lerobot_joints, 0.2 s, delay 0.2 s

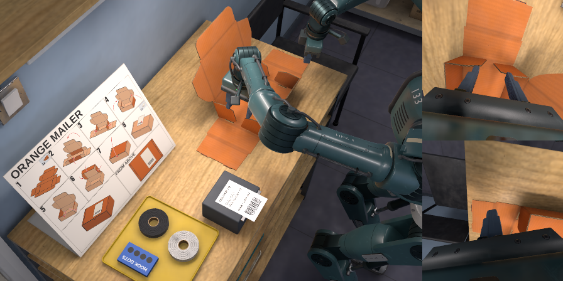R joints 94 46 -97 107 85 -87 41, 456 -199 81, 9 -8 -99, -36 93 -10, 0. L joints 104 20 -115 77 106 -73 -38, 543 102 83, 5 1 -100, 100 0 5, 56. Torso joints 361. Base. Camera 160 909 1143, 30 -51 -81, -86 -51 0
{"right_j1.pos": 93.6, "right_j2.pos": 45.5, "right_j3.pos": -96.5, "right_j4.pos": 107.4, "right_j5.pos": 84.8, "right_j6.pos": -87.0, "right_j7.pos": 40.9, "right_grip.pos": 0, "left_j1.pos": 104.4, "left_j2.pos": 19.7, "left_j3.pos": -114.7, "left_j4.pos": 76.8, "left_j5.pos": 106.0, "left_j6.pos": -73.4, "left_j7.pos": -38.0, "left_grip.pos": 51, "t1.pos": 361.4, "forward.pos": 0.0, "left.pos": 0.0, "turn_left.pos": 0.0}

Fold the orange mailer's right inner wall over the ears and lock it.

{"right_j1.pos": 88.1, "right_j2.pos": 46.0, "right_j3.pos": -95.7, "right_j4.pos": 86.5, "right_j5.pos": 88.0, "right_j6.pos": -83.4, "right_j7.pos": 29.0, "right_grip.pos": 0, "left_j1.pos": 102.2, "left_j2.pos": 18.8, "left_j3.pos": -115.1, "left_j4.pos": 74.0, "left_j5.pos": 106.9, "left_j6.pos": -73.6, "left_j7.pos": -40.2, "left_grip.pos": 52, "t1.pos": 360.4, "forward.pos": -0.1, "left.pos": 0.0, "turn_left.pos": 0.0}
